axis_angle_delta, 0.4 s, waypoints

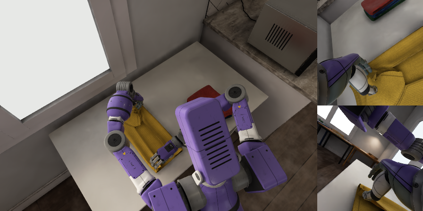R 286 133 54, -15 48 -87, -20 84 50, 44, tips 16 17 124, 21 77 125, 4 77 125, -13 77 122. L 644 148 54, -12 37 -92, -31 87 39, 44, tips 15 -17 124, 21 -77 125, 4 -76 125, -13 -77 121. Base. Camera 46 231 1114, 46 -18 -87, -38 -93 -1

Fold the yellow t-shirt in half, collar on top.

right position: 0.2 -0.1 1.3; rotation: -0.95 -0.31 -0.02 5.0; thumb: 0.0 0.0 0.0; index: 0.1 0.0 0.0; middle: 0.0 -0.1 0.0; ring: 0.0 -0.1 0.0
left position: 0.1 -0.2 1.3; rotation: -0.95 -0.32 0.00 4.8; thumb: 0.0 0.0 0.0; index: 0.0 -0.1 0.0; middle: 0.0 0.0 0.0; ring: 0.0 0.0 0.0
base: 0.0 0.0 0.0
